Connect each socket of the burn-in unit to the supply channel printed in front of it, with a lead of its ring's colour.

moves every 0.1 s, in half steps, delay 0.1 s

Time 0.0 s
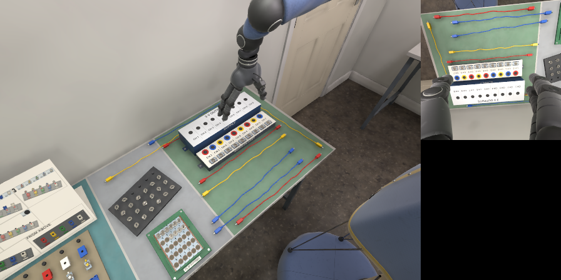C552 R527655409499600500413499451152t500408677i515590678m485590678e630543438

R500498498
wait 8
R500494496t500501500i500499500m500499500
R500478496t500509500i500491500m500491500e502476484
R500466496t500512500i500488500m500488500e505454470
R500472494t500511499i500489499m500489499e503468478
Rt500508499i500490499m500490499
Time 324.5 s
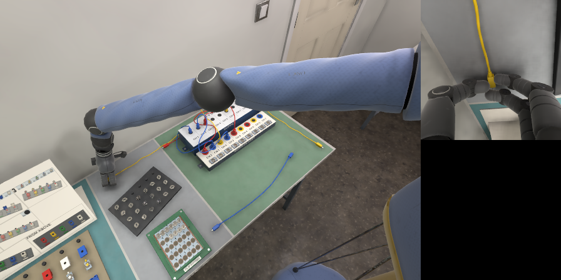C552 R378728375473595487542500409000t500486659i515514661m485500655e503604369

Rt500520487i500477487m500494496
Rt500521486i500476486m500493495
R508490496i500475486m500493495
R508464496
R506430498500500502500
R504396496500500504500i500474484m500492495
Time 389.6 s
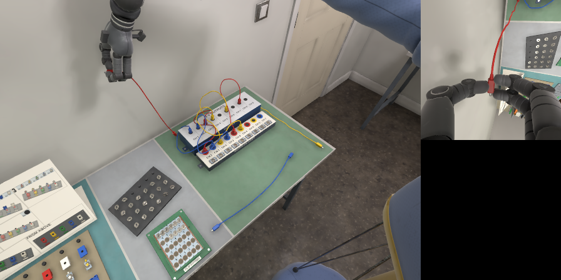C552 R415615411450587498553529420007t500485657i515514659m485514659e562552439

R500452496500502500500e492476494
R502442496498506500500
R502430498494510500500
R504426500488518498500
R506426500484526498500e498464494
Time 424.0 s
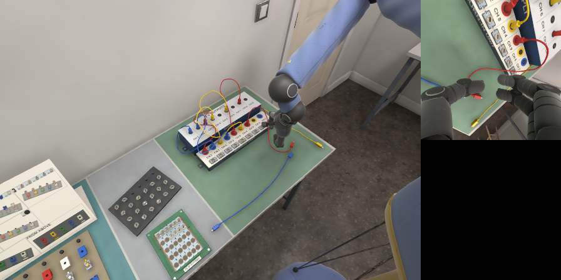C552 R565704415500591542497458591021t500477658i515521660m485521660e625573452

R506500488502494490500e468500499
R508500488502494490500e472500499
R508500486502494490500e466498499
R508500486502494488500e454490499
R508498488502494488500e450480499
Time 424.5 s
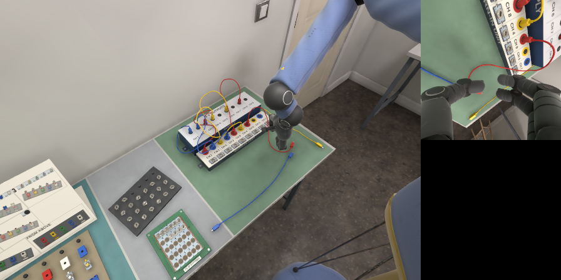C552 R567705412506590543487458590021t500477658i515521660m485521660e615574452

R508498490502494490500e454478497
R508498488502494490500e460484499
R515502482499488480500e432482490
R523506473499478466500e389478481
R527510469499474458500e363484468
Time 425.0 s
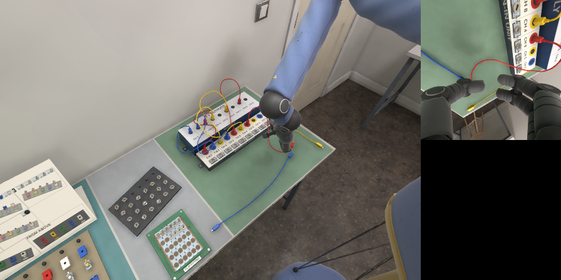C552 R570706409514588544472461588021t500477658i515521660m485521660e598569450

R533524473497474456500e381504465
R542538483493474456500e419528468
R546548497493482468500e463538481
R542554511e500532496
R533546517e522524505
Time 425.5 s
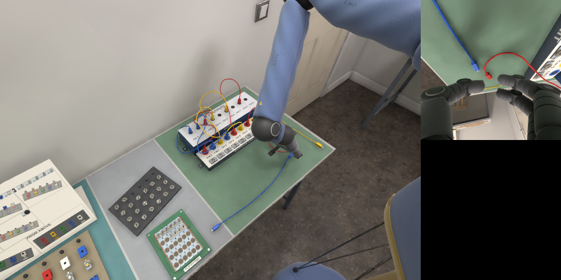C552 R581716405534582546443478580021t500477658i515521660m485521660e570572442

R520532513500500500500e524516509
R510516506
R504504500
R500498498
hold
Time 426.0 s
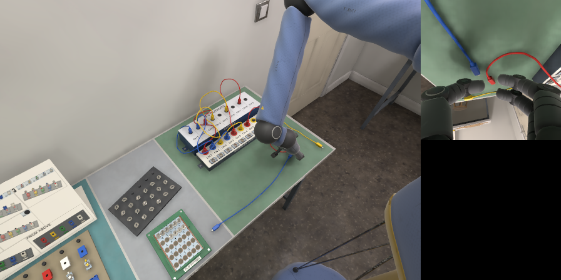C552 R584722408534582546443479580021t500477658i515521660m485521660e572576442

hold
hold
R502498500
R504500502
R506502502
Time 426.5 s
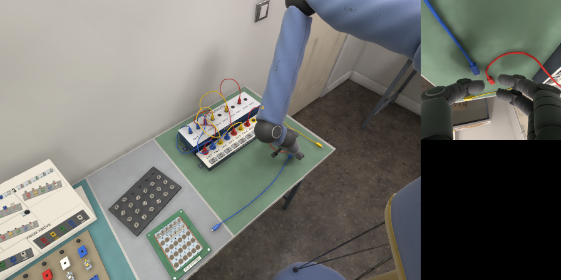C552 R584722409534582546443479580021t500477658i515521660m485521660e573576442

R508504502
R508504502
R506502504
R506502504
R508502502
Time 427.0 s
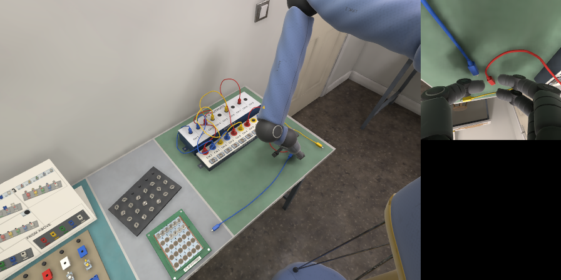C552 R586724410534582546443479580021t500477658i515521660m485521660e574577443

R508502502
R508502504
R508504504
R506504504
R506502504
